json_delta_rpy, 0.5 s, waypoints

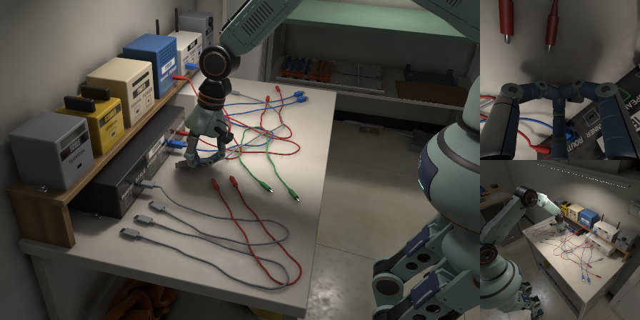R 609 134 19, 16 16 -97, 94 28 20, 0, tips 0 -7 131, 8 2 132, -5 1 132. Base. Camera 324 915 565, 19 -82 -54, -97 -25 4

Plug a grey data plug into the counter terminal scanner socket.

{"arm": {"position": {"x": 10.7, "y": -1.2, "z": 5.2}, "rotation": {"roll": -0.5, "pitch": 0.5, "yaw": -5.0}, "thumb": {"thumb_x": 0.0, "thumb_y": 10.5, "thumb_z": -7.7}, "index": {"index_x": -16.5, "index_y": -7.6, "index_z": -13.0}, "middle": {"middle_x": 15.5, "middle_y": -7.2, "middle_z": -13.0}}}
